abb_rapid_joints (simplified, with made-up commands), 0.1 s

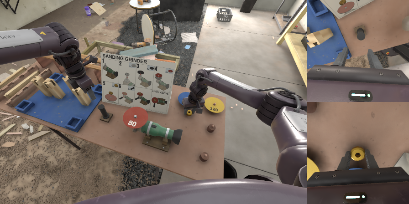R joints 59 40 -77 62 -71 -17 -72, 537 -300 23, 0 0 -100, 2 100 0, 38. L joints 110 26 -129 74 -65 25 86, 591 217 227, 0 0 -100, -78 -62 0, 52. Torso joints 820. Base. Camera 131 -13 722, 59 -10 -80, -16 -99 0
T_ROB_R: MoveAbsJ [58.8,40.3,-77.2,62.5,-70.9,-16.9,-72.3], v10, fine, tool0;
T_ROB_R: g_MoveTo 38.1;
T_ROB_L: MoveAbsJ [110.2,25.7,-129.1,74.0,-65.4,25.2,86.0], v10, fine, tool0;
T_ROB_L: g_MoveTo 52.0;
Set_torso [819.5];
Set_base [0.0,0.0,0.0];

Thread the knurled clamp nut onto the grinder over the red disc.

T_ROB_R: MoveAbsJ [61.4,42.3,-76.6,68.0,-75.4,-16.9,-72.4], v300, fine, tool0;
T_ROB_R: g_MoveTo 28.5;
T_ROB_L: MoveAbsJ [110.2,25.8,-129.1,74.1,-65.4,25.1,86.0], v10, fine, tool0;
Set_base [0.0,0.2,0.0];
